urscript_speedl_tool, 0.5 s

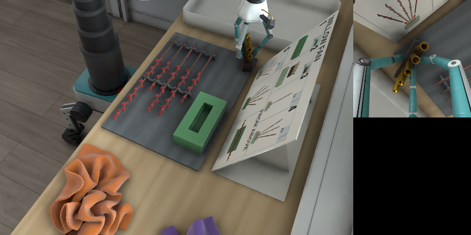R 201 745 785, 0 100 -1, -100 0 6, 29, tips 0 -26 199, 16 11 198, -15 11 198. Camera 788, -2 81 58, 100 2 0

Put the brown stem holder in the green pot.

speedl(in_tool([0.000, -0.001, -0.088, 0.00, 0.00, 0.00]), a=5)
rq_move(233)
set_thumb([0.000, 0.000, 0.000])
set_index([0.002, -0.001, 0.001])
set_middle([-0.002, -0.003, 0.001])
